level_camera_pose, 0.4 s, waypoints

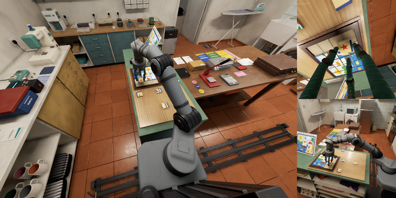R -71 574 679, -3 98 20, -81 10 -57, 56. Base. Head -10 52. Camera 646, 0 79 61, 100 0 0
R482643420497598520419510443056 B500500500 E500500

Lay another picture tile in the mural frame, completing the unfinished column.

R474646428494597524428512432051
